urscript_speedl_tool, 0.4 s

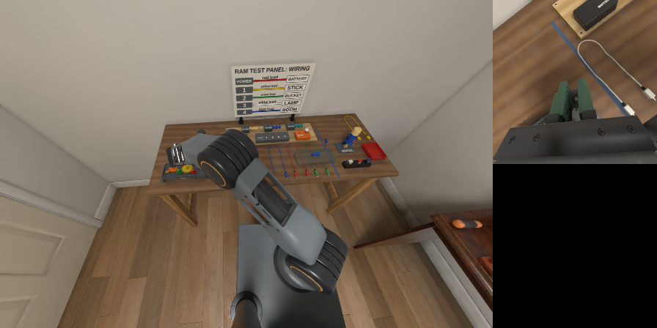R -198 606 492, 28 69 66, 92 0 -40, 13. Base. Camera 724, 0 82 58, 100 0 0

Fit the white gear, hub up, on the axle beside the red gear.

speedl(in_tool([-0.083, -0.101, -0.035, -0.05, 0.00, 0.04]), a=5)
rq_move(255)
set_base([0.000, 0.000, 0.000])
